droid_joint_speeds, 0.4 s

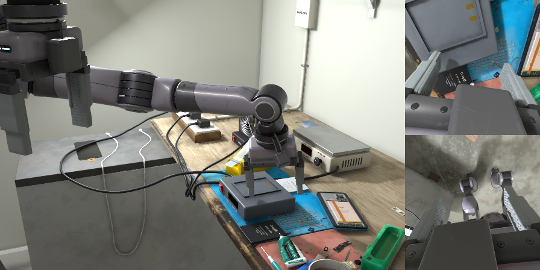R joints 120 -5 -91 67 -61 97 -105, 398 66 326, 0 0 -100, 0 -100 0, 94. L joints 72 39 -59 41 56 -88 107, 587 488 75, 7 19 -98, 94 30 13, 94. Torso joints 321. Camera 769 -274 497, -40 84 -36, 90 43 0

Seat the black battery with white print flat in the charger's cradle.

[0.00, 0.00, 0.00, 0.00, 0.00, 0.00, 0.00, 0.00, -0.08, -0.16, 0.29, 0.00, 0.14, -0.19, 1.08, 0.00, 0.000]
